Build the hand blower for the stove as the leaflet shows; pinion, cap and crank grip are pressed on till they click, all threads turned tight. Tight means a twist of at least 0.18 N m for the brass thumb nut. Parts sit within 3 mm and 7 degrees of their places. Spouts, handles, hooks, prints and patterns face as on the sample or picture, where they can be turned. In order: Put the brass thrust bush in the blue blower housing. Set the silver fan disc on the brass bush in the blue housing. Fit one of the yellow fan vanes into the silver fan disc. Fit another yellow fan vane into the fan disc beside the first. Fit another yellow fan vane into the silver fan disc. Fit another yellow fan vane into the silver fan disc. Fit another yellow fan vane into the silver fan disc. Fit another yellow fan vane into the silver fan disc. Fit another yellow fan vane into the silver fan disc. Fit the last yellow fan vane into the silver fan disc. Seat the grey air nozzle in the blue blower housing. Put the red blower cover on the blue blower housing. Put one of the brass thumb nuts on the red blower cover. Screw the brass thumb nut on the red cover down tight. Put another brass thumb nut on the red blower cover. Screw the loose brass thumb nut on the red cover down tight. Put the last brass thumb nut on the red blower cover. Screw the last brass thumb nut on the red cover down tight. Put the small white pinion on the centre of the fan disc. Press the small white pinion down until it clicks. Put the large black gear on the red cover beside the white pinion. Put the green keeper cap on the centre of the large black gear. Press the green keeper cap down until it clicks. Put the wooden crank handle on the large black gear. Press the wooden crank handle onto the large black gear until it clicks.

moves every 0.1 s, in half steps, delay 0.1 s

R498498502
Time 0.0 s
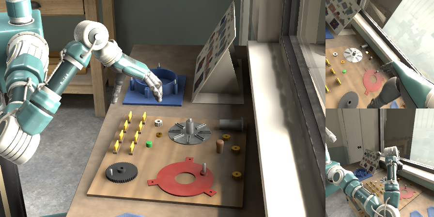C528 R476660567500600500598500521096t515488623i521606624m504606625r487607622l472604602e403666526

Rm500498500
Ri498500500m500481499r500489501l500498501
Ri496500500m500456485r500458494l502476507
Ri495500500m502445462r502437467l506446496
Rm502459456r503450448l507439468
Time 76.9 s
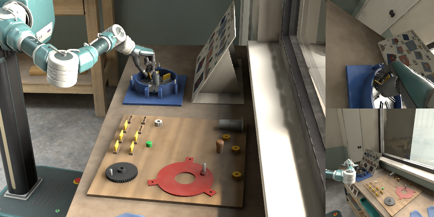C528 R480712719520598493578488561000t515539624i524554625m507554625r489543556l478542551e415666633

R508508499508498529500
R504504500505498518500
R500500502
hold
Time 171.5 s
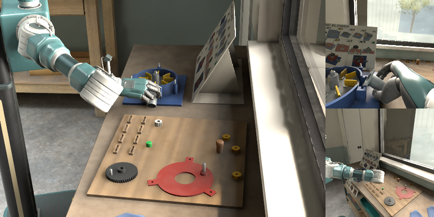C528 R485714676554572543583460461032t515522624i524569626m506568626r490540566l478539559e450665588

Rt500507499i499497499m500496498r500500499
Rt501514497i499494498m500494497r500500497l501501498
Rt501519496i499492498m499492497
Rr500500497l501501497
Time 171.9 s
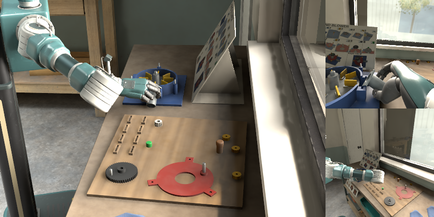C528 R485714676554572543583460461030t515522624i524567625m507567625r490540565l479539559e450665588

Ri499491498m499491497r500500497
Rr500500497l500500498
Rm500491497r500500497l500500498
hold
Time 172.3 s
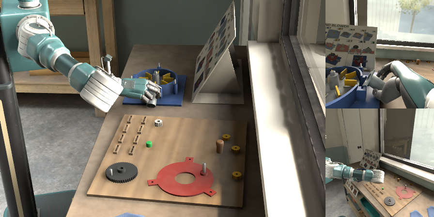C528 R485714676554572543583460461029t515523624i524567625m506567625r490540561l479540555e450665588

Rr500501497l500501498
R498496502
R498492502
R500488504r499501498l500501498
R500486504498500500500
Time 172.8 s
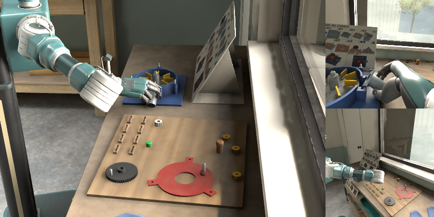C528 R485714676554572543583460462029t515523624i524567625m506566625r490541558l479541553e450665588

R500490502
Rr500502499
hold
R498498502
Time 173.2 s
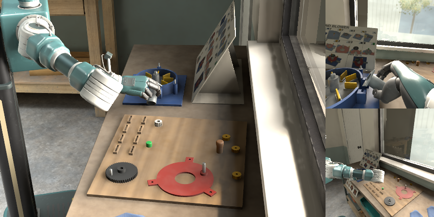C528 R485712676554572543583460462029t515523624i524567625m506566625r490543556l478542551e450664588

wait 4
R502498502500498506500
R506498500499496512500
R510494497501492518500
R512492495500490524500
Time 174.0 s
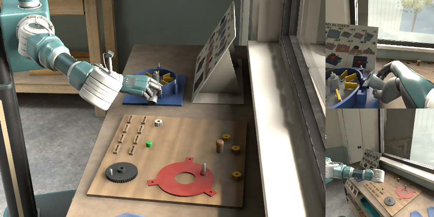C528 R486712676551574543585463463029t515523624i524567625m506566625r490543556l478542551e450662587

R512488497496488528500
R510488501490488529500
R506486506482490527500
R499486510476490524500e521460515
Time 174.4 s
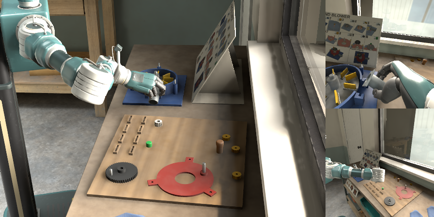C528 R488711675533583544593479470029t515523624i524567625m506566625r490543556l478542551e445655582

R495486512472490522500
R495488512472490522500
R495488512472490524500
R495488510472490524500
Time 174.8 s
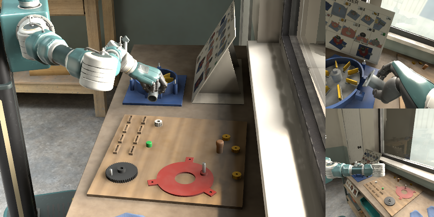C528 R487709677515594530597491480029t515523624i524567625m506566625r490543556l478542551e451647587

R495488512474490524500
R495488512476490524500
R495492510478490523500
R497494508483492519500e518476527
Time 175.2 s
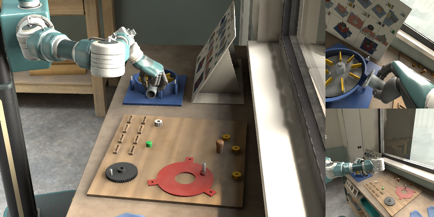C528 R486707678497599513599505487029t515523624i524567625m506566625r490543556l478542551e457641594

R498500506489496511500
R498502504494498506500
hold
hold
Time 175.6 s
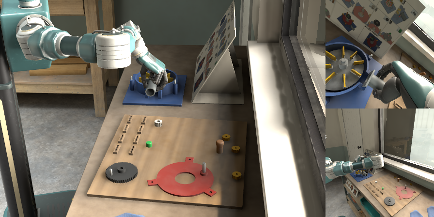C528 R486706679487599504599513490029t515523624i524567625m506566625r490543556l478542551e460637598

Rm500492498
hold
hold
hold
